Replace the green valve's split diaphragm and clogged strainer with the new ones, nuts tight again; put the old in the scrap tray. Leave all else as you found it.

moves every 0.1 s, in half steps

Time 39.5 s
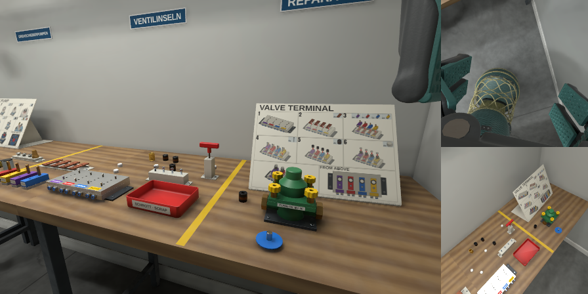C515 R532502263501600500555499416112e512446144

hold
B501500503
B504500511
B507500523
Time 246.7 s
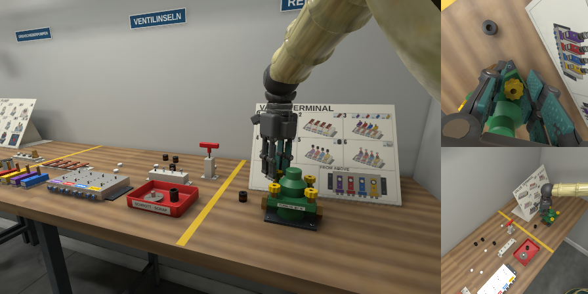C515 R536552388500600500590500543030e534465271

R512496501
R500500530
R484502545
R479502534
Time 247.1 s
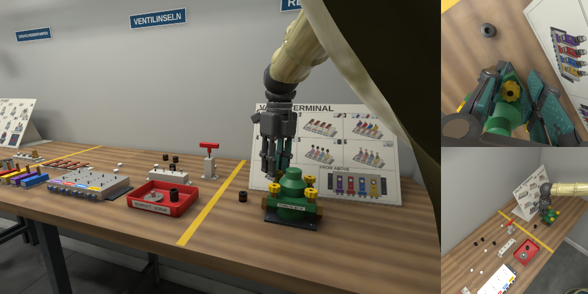C515 R535552392500600499590501544031e532467275

R485500506e499500502
R500498473
R516498455
R520498467
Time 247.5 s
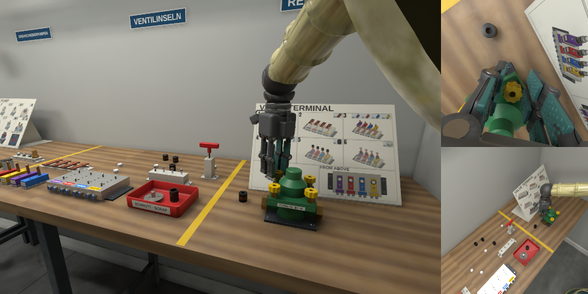C515 R536552389500600500590500544030e534465272

R516498495
R500500530
R482502547500500500500
R479500534
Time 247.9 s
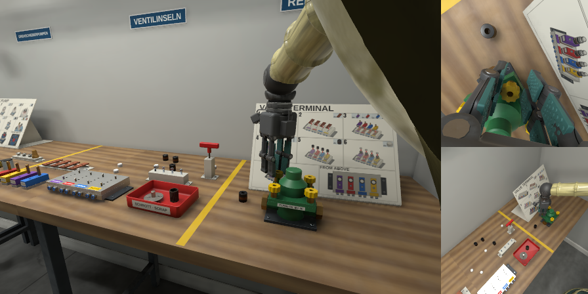C515 R535552392499600499590501544031e533467275

R485500504
R502500471
R516498455
R520498467
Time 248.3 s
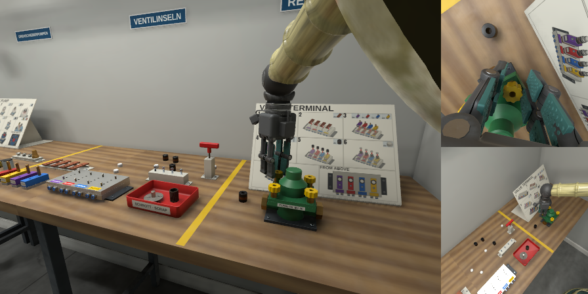C515 R536553389500600500590500544030e534465272

R516498495
R500500530
R482502547
R479502534
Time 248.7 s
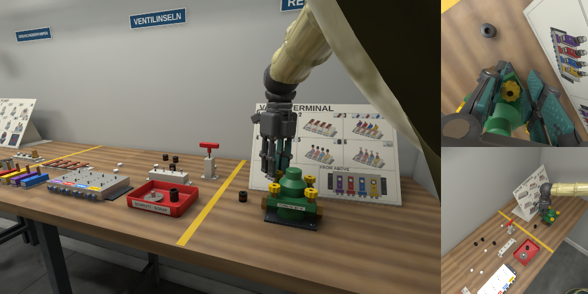C515 R535552392500600499590501544031e533467275

R484500505
R500500470e513486472
R516498455
R520498467
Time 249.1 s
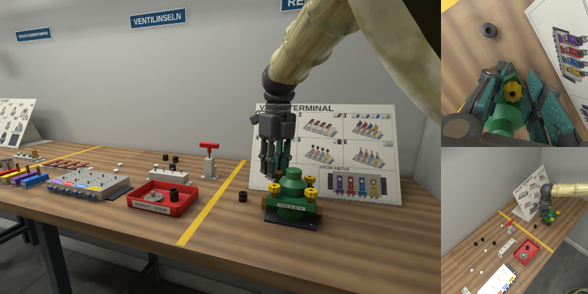C515 R536553389500600500590500544030e534465271

R515498496
R500500530
R484502545
R479502534
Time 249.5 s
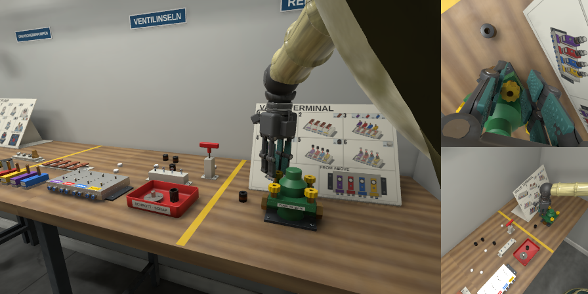C515 R535552392499600499590501544031e533467275

R484500505
R502500471
R518498453
R520498467
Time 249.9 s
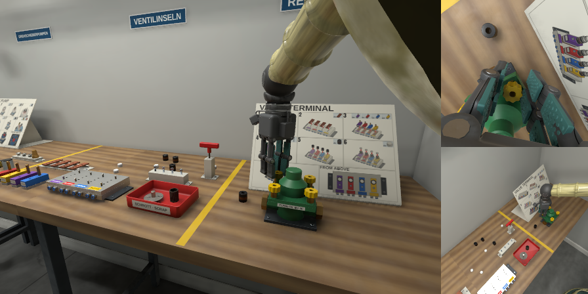C515 R536553389500600500590500544030e534465272

R515498496
R500500530
R482500547
R479500534
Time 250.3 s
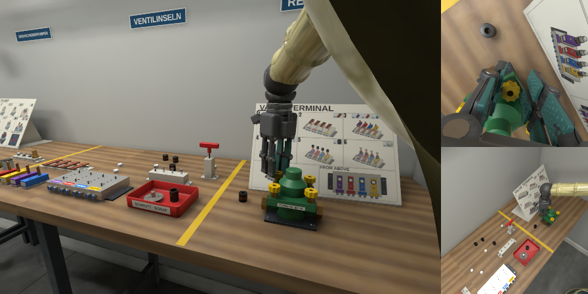C515 R535552392500600499590501544031e533467275

R484500505e497500500
R500500470
R518498453
R520498467
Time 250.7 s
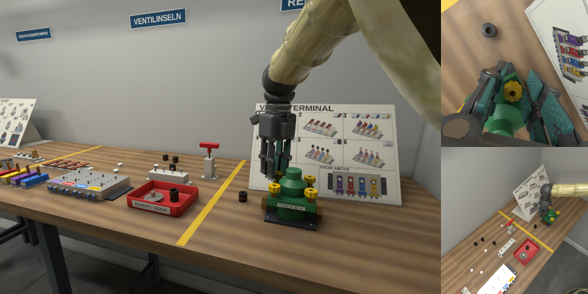C515 R536553389500600500590500544030e534465271

R518498493
R511500506
R505502504
hold
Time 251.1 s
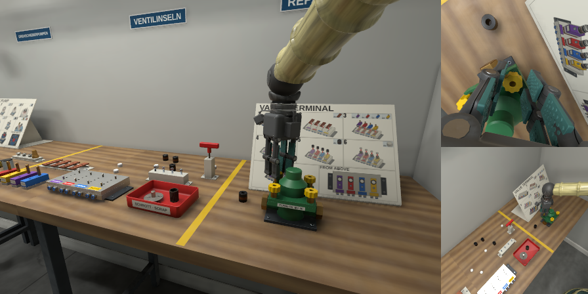C515 R538552388500600500590500544031e535466271

hold
R492502527
R481502548
R478502539
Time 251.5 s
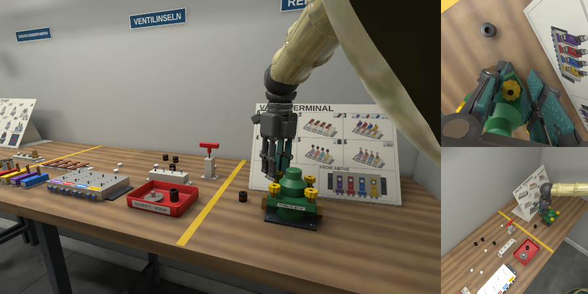C515 R535552392499600499590501544031e533468275

R485502506
R501500468
R516498455
R520498467
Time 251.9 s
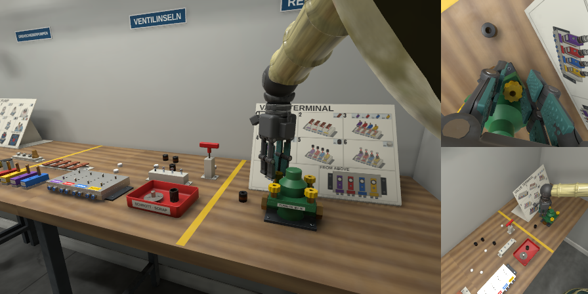C515 R536553389500600500590500544030e534465272

R515498496
R500500530
R482502547
R479502534
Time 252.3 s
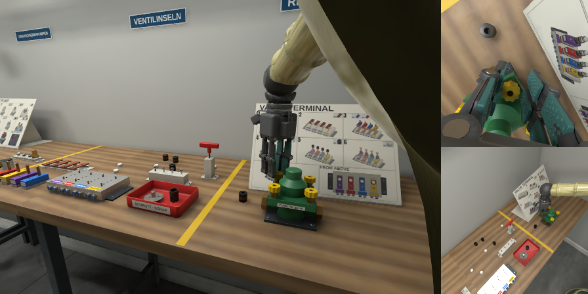C515 R535553392500600499590501544031e532467275

R484502505e499498502
R500500470
R516498455
R520498467
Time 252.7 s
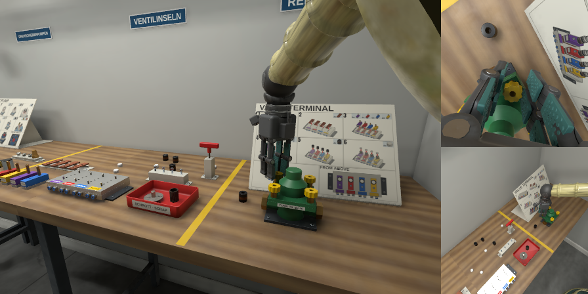C515 R536553389500600500590499544030e534465272

R515498496
R501500528
R482500547
R477500540
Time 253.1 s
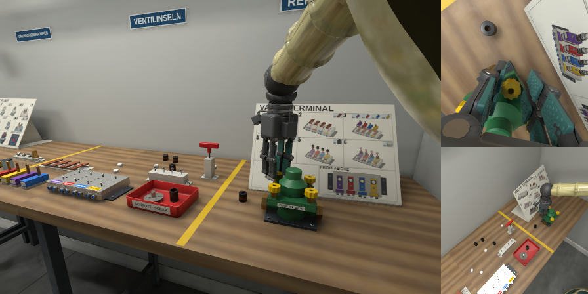C515 R536553391500600499590501544031e533467275

R483502510
R502500471
R518498453
R522498464
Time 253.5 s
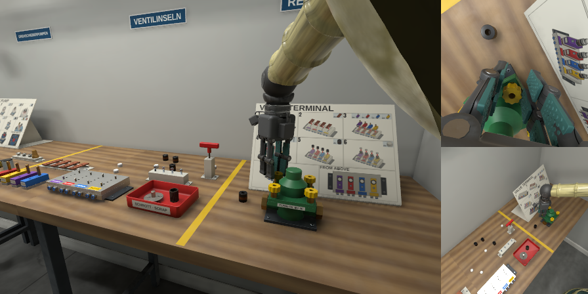C515 R536553389500600501590499544030e534465272

R516500492
R499500524
R483502542
R480502537
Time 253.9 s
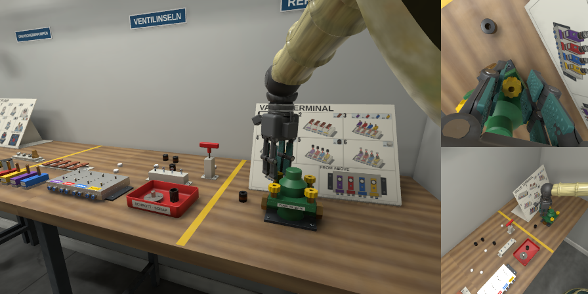C515 R536553391500600499590501544031e533467274

R483502512
R499500482e510492480
R511496466
R515498476
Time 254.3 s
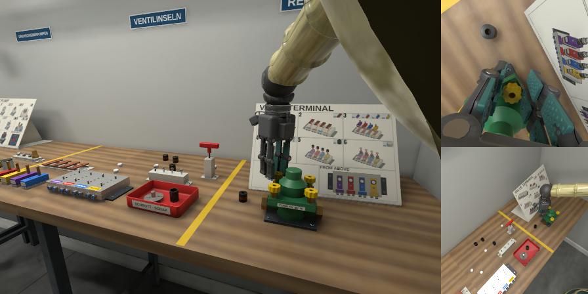C515 R536553390500600500590500544030e534466272

R514500495
R500500513
R488500519500500500488
R491502516
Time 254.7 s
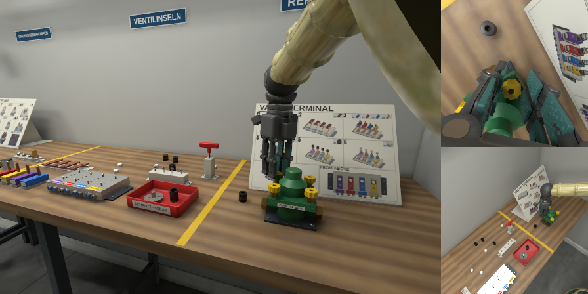C515 R536553390500600500590500544029e534467273

hold
R498500506
hold
hold
R500500507503512500500
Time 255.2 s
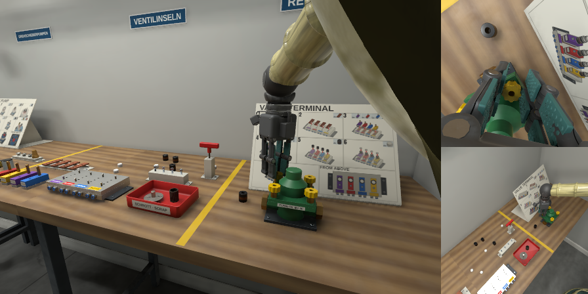C515 R536553390500600499590500544026e533467274

R501500508503522500500
R502500507501526498500
R502500507500528500500
R504500505500528500500
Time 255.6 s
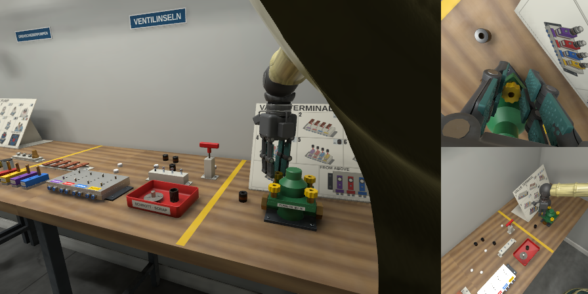C515 R536553391500600499596500528027e531466275

R504500505501526498500
R503500502501518498500
hold
hold
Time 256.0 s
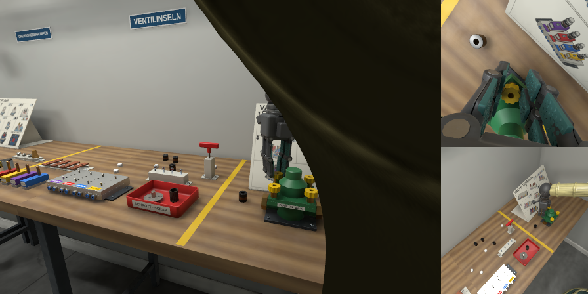C515 R536553392500600500599500517026e529465275

R500500500500502500510
R500500500500502500509
hold
R499500502
